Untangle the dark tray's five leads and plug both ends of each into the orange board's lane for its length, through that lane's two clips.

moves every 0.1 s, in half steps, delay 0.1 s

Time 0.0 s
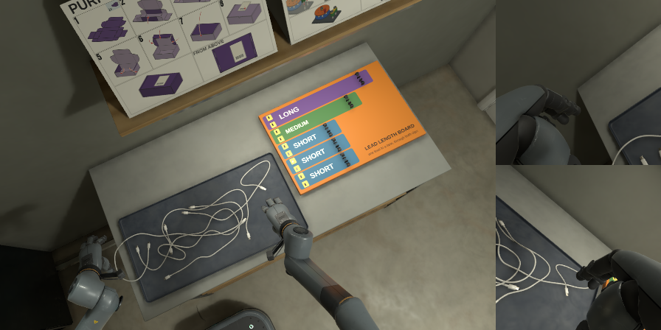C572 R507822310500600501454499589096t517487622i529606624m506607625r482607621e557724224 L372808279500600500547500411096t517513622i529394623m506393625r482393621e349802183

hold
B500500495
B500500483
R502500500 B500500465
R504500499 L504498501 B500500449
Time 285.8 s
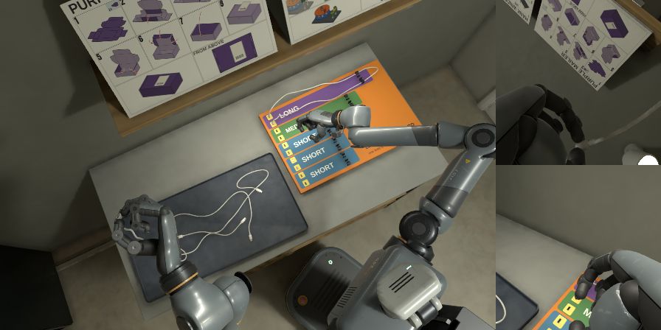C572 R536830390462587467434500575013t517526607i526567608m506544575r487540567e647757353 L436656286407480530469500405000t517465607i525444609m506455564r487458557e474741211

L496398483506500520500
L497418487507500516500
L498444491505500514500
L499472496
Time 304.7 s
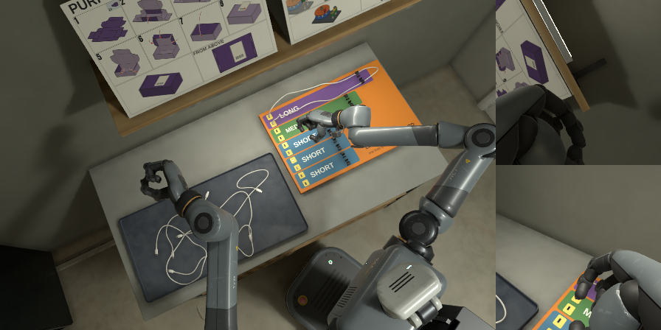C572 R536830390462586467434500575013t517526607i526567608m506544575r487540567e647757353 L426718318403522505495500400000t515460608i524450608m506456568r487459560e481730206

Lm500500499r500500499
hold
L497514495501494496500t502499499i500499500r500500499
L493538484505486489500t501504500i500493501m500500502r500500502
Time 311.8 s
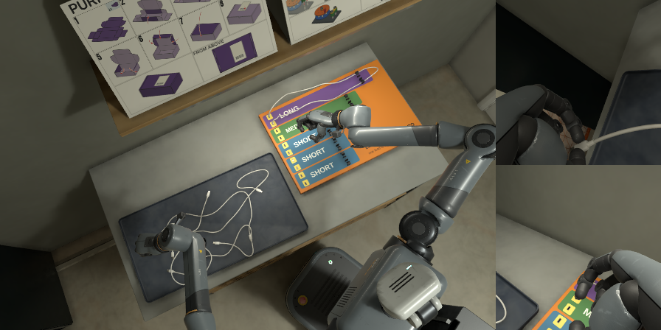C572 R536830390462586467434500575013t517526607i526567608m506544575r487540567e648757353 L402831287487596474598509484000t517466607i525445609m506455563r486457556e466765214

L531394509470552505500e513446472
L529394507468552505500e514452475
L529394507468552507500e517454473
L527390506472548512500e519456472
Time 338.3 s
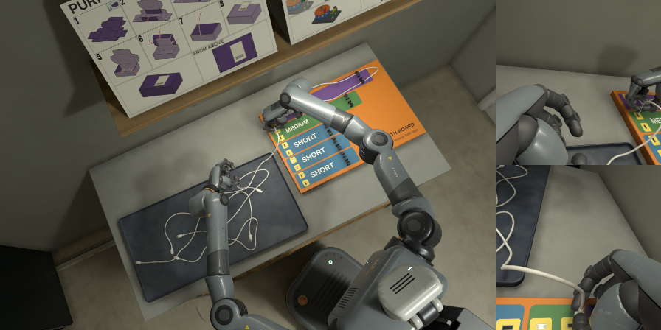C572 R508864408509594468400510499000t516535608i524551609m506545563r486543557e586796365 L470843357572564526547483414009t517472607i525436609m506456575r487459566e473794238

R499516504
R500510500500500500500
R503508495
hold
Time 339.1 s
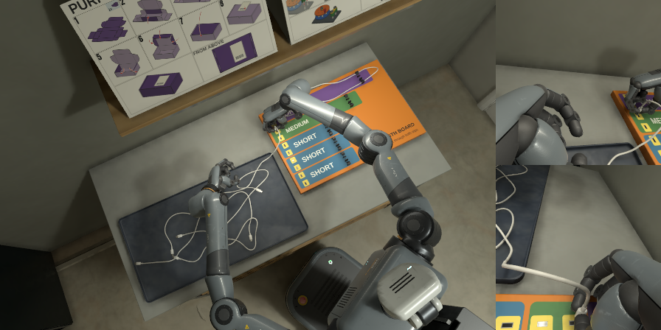C572 R508866408509594468400510499000t514536607i524551609m506545562r486543556e586797364 L470844357572564526547483414009t517472607i525436609m506456575r487459566e473794238

hold
hold
hold
hold
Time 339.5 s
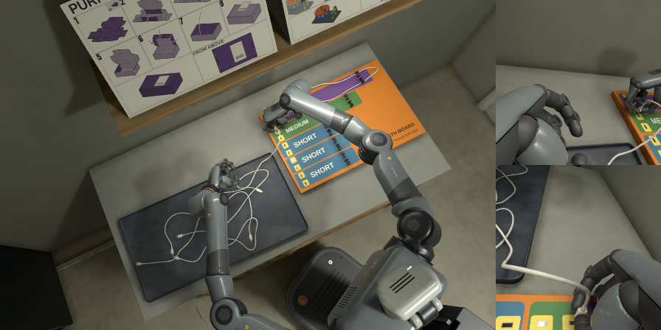C572 R508866408509594468400510499000t514536607i524551609m506545562r486543556e586797364 L470844357572564526547483414009t517472607i525436609m506456575r487459566e473794238

hold
hold
hold
hold
R502502500499494504500
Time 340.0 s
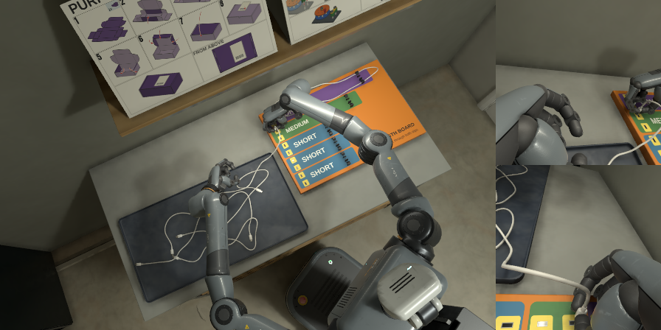C572 R508866408509594468400510499000t514536607i524551609m506545562r486543556e586797364 L470844357572564526547483414009t517472607i525436609m506456575r487459566e473794238

R502498500499490506500
R500496500496488507500
R502494499496490507500t506516492i499485489
R507494496499494504500t505512494i499489492r500500499
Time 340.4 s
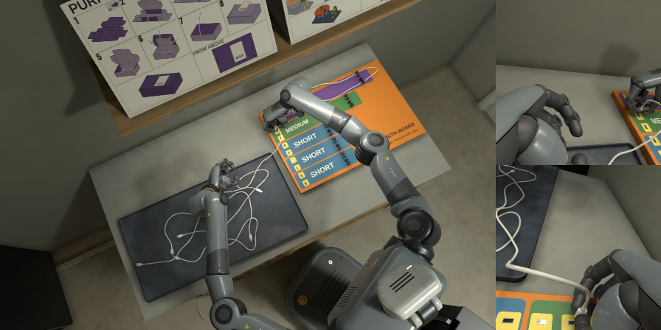C572 R508865408507594466400505492000t514536608i524551610m506545563r486543556e583797364 L470844357572564526547482414009t517472607i525436609m506456575r487459566e473794238

R514496495t504509496i499491494
R513498497
R507500497t505510496
R502504499t505511494i499489492
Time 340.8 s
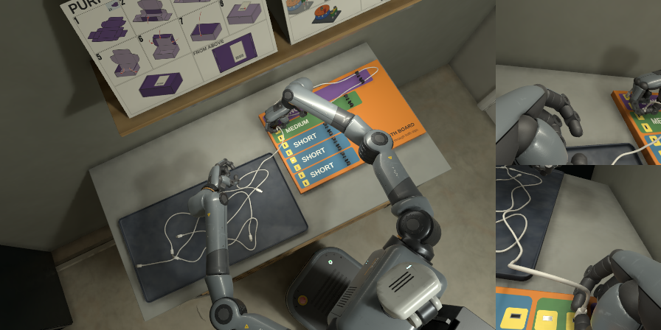C572 R510865407507594467401504490000t514536608i524551610m506545563r486543556e587797364 L470844357572564526547482414009t517472607i525436609m506456575r487459566e473793238

R502506500t505513493i499487491
R502508500t505515492i499486490
R502512500t506516491i499485488r500500501
R501510502t506518490i499483487
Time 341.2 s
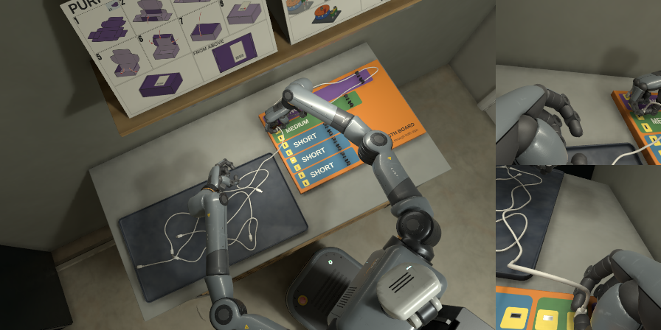C572 R510866407507594467401504490000t514536608i524551610m506545563r486543555e586798364 L470844357572564526547482414009t517472607i525436609m506456575r487459566e473793238

hold
R502508499
R505508497
hold
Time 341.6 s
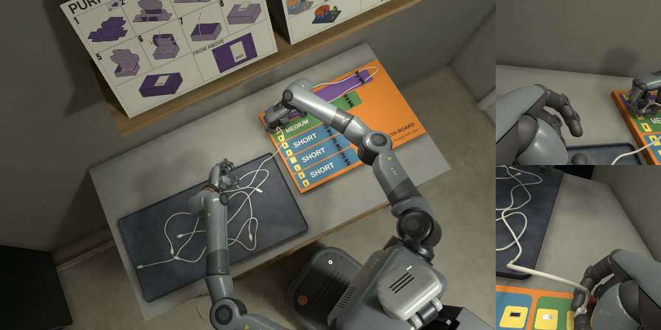C572 R510866407507594467401504491000t514536608i524551610m506545563r486543556e586798364 L470844357572564526547483414009t517472607i525436609m506456575r487459566e473794238

R504508499
hold
R502508499
hold
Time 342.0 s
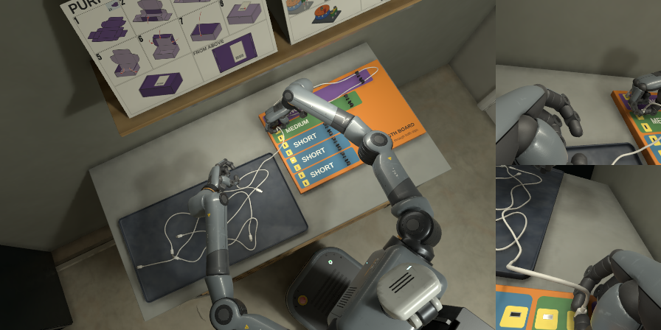C572 R510866407506594467401504491000t514536608i524551610m506545563r486543556e586798364 L470844357572564526547482414009t517472607i525436609m506456575r487459566e473794238

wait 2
R504510499
R504512501
hold
R503512503
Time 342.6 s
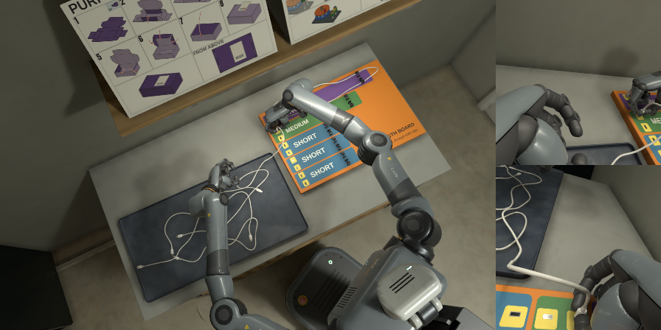C572 R510866407506594467401503491000t514536608i524551610m506545563r486543556e586798364 L470844357572564526547483414009t517472607i525436609m506456575r487459566e473794238

R504512499
R507512497
hold
R504512499
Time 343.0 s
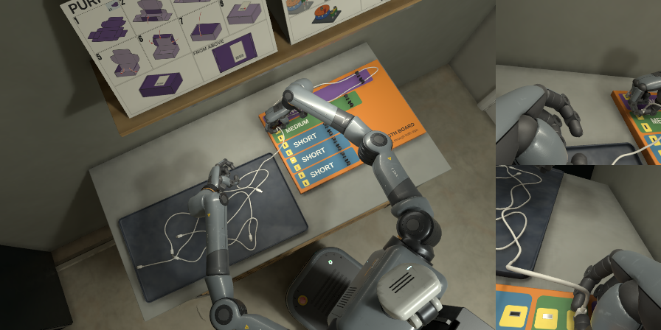C572 R510866407506594467401503491000t514536608i524551610m506545563r486543556e586798364 L470844357572564526547483414009t517472607i525436609m506456575r487459566e473794238

hold
hold
hold
R504518499t507520488i499482485
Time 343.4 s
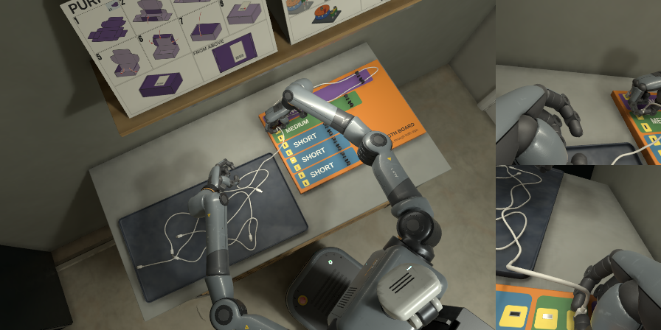C572 R510866407506594467401503491000t514536608i524551610m506545563r486543556e586798364 L470844357572564526547483414009t517472607i525436609m506456575r487459566e473794238

R506522499i499481485
R506522499
hold
R506522499
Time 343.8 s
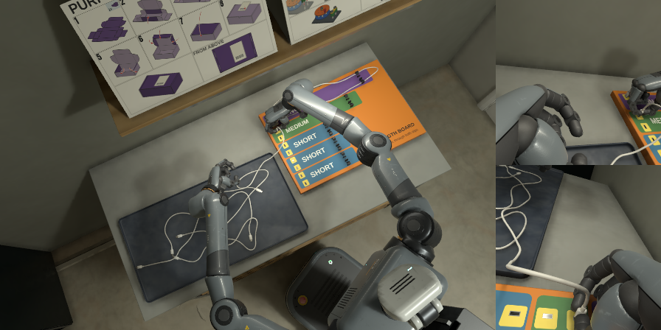C572 R510866407506594468400503491000t514536608i524551610m506545563r486543556e585798364 L470843357572564527547483414009t517472607i525436609m506456575r487459566e473793238

hold
Rt507523486i498479482m500500501
R508528500t508527482i498476478
R509532498i498475477
R509532498t508528481
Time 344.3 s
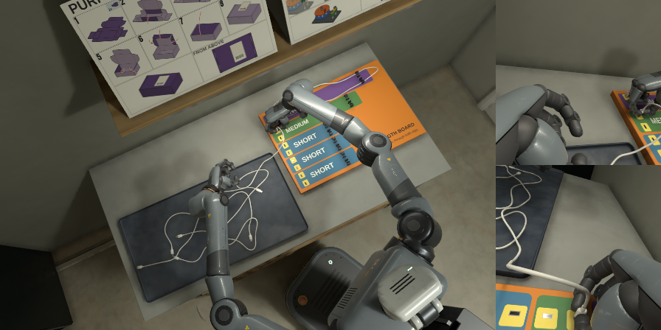C572 R510867407506594468400503491000t514536608i524552610m506545563r486543556e585798364 L470843357572564527547483414009t517472607i525436609m506456575r487459566e473794238

hold
hold
hold
R509534498
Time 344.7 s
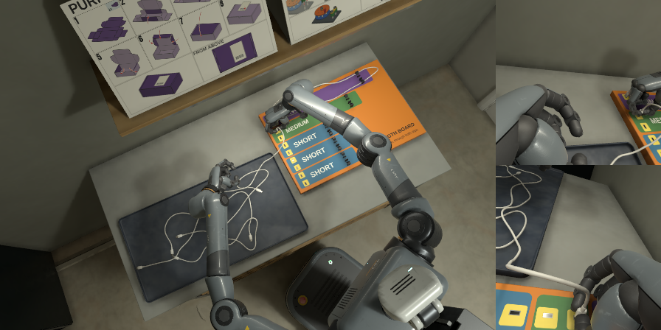C572 R510867407506595468400503491000t514536608i524551610m506545563r486543556e585798364 L471843356572564527547483414009t517472607i525436609m506456575r487459566e473794238

R509538498
hold
hold
hold
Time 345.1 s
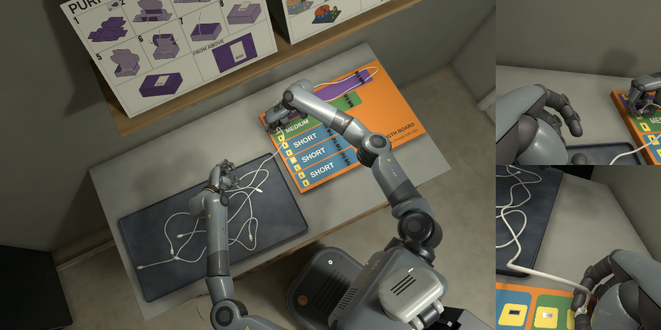C572 R510867407505595468400502491000t513536608i524551610m506545563r486543556e585799363 L471843356572564527547483414009t517472607i525436609m506456575r487459566e473794238

R511540498
R511544498
hold
hold
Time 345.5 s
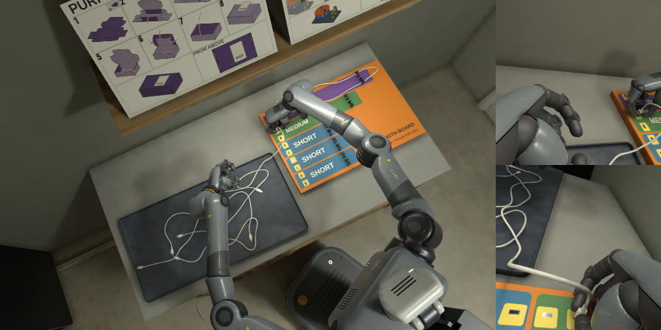C572 R510867408505595469400502491000t513536608i524551610m506545563r486543556e584799363 L471843356572564527547483414009t517472607i525436609m506456575r487459566e473794238

hold
R511546496
R511548496
Re485508492
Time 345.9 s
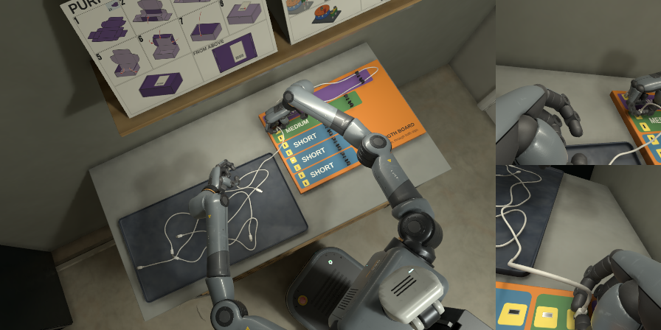C572 R510867408505595469400502491000t513536608i524551610m506545563r486543556e585799363 L471843356572564527547483414009t517472607i525436609m506456575r487459566e473794238

hold
hold
hold
R513552497
R514554495
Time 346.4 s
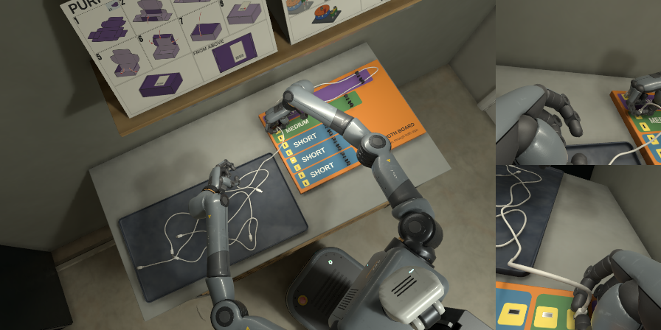C572 R510867408505595469400502491000t513536608i524551610m506545563r486543556e584798363 L471843356572564527547483413009t517472607i525436609m506456575r487459566e473793238

hold
hold
R509540496t509527483i498476479
R507528497t508524485i498478481
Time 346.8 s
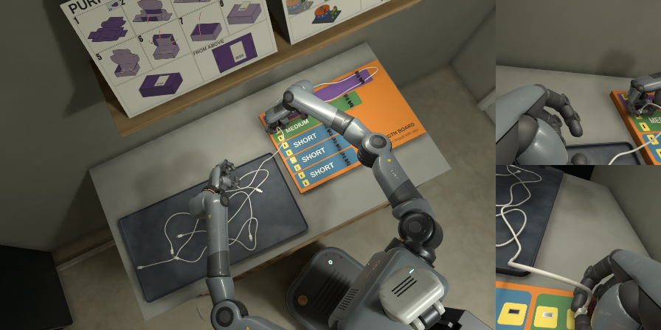C572 R510867408504595470400502491000t513536608i524551610m506545563r486543556e585798364 L471843356572564527547483413009t517472607i525436609m506456575r487459566e473793238

R502516499t508523486i499479483
R502506500t508522487i499480484
R502504500t507521487i498481484
Rt507521488
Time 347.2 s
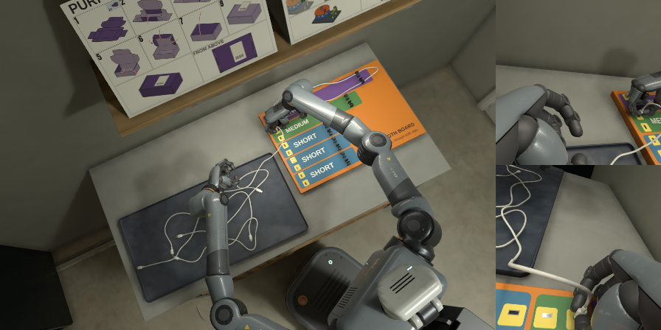C572 R510867408506595468401503491000t513536608i524551610m506545563r486543556e585798364 L470843357572564526547483414009t517472607i525436609m506456575r487459566e473793238

R500504498t507520488i499482485
hold
hold
R500502500t507519489
R500500500i499483486
